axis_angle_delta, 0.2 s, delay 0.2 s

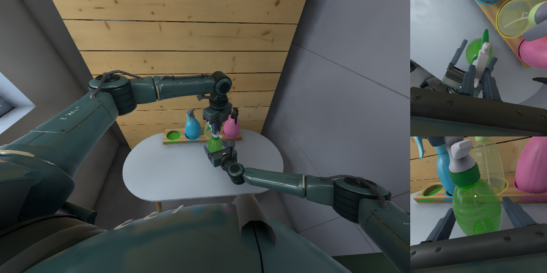R 539 88 60, 77 56 -29, 59 -81 0, 87. L 536 86 171, -1 0 -100, 80 -60 -1, 15. Base. Camera 107 21 582, 67 18 -72, 26 -97 0

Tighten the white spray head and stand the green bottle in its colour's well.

right position: -0.3 -0.2 0.1; rotation: -0.24 -0.01 -0.97 0.1; gripper: 9.2
left position: 0.0 0.0 0.0; rotation: 0.31 -0.90 0.30 0.1; gripper: 0.1
base: 0.0 0.0 0.0
